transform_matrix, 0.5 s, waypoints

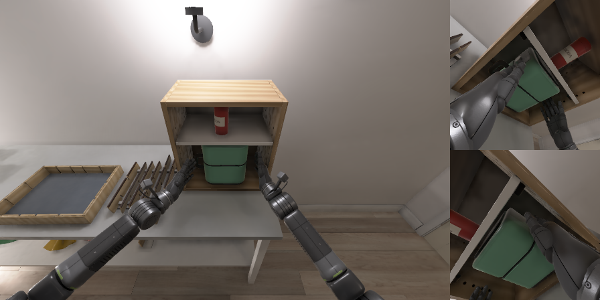R 579 -75 166, 50 86 -3, 86 -51 -7, 29, tips 56 104 74, 27 143 98, 4 153 102, -18 144 98, -40 122 85. L 508 88 178, 27 -96 -3, -96 -27 8, 29, tips 56 -104 75, 27 -144 97, 5 -153 103, -18 -145 97, -40 -123 85. Base. Head 0 38. Camera 78 1 642, 79 0 -62, 0 -100 0
right matrix: 0.076 0.860 0.505 0.579 -0.011 -0.505 0.863 -0.075 0.997 -0.071 -0.029 0.166; gripper: 0.029; thumb: 0.056 0.104 0.074; index: 0.027 0.143 0.098; middle: 0.004 0.153 0.102; ring: -0.018 0.144 0.098; little: -0.040 0.122 0.085
left matrix: 0.082 -0.959 0.271 0.508 -0.006 -0.272 -0.962 0.088 0.997 0.077 -0.028 0.178; gripper: 0.029; thumb: 0.056 -0.104 0.075; index: 0.027 -0.144 0.097; middle: 0.005 -0.153 0.103; ring: -0.018 -0.145 0.097; little: -0.040 -0.123 0.085
base: 0.000 0.000 0.000
head: 0.000 0.664

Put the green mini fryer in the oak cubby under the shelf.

right matrix: 0.074 0.892 0.445 0.459 -0.013 -0.445 0.895 -0.085 0.997 -0.071 -0.022 0.176; index: 0.027 0.144 0.096; middle: 0.004 0.152 0.103; ring: -0.017 0.144 0.098
left matrix: 0.081 -0.960 0.267 0.388 -0.004 -0.268 -0.963 0.098 0.997 0.077 -0.026 0.188; gripper: 0.030; index: 0.027 -0.144 0.096; middle: 0.004 -0.153 0.102; ring: -0.018 -0.145 0.098; little: -0.041 -0.123 0.084
